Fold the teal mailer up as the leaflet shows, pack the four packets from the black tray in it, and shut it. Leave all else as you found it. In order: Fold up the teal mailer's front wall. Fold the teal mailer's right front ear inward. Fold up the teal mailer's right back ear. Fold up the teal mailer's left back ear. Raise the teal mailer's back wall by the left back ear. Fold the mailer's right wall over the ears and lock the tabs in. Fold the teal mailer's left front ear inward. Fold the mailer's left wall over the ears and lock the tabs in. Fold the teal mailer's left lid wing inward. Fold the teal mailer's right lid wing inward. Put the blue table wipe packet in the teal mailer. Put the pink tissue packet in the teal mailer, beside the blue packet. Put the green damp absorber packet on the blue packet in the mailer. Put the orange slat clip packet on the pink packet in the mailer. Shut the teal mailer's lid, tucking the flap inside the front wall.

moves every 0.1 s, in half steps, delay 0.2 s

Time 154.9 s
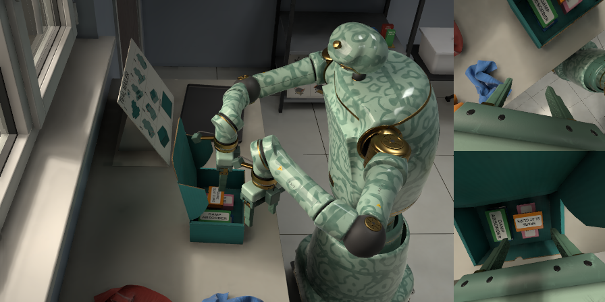C539 R504777560495600501496498600084e523739627 L530758501500600500579500561069e581718452

R530452497508468520500
R530452497506468522496
R531452499506468522500
R528452499508468520500e497440497
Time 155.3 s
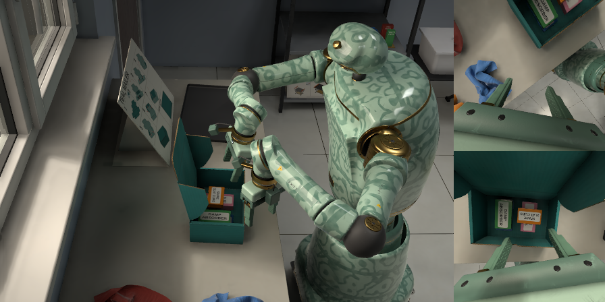C539 R511766559477597503471490595072e522732627 L530758501500600500579500561069e581718452

R517452498512470522500e500430494
R504450496515474522503e505432487
R494450497517476522500e508434485
R486450497520476522500e511438485 L497500503501502501490
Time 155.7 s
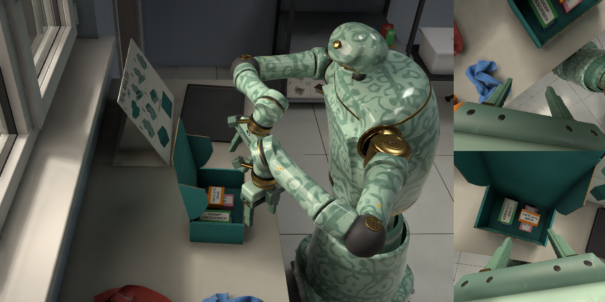C539 R515756559461592503453477586073e521721627 L530758501500600500579500561069e581718452

R482450498522476524500e512444486 L484510509507512505500
R482450498520476525505e515442489 L471522518514524506485
R482452498519476524500 L462528524520532507500
R482450498519476524503 L461528525520532507488
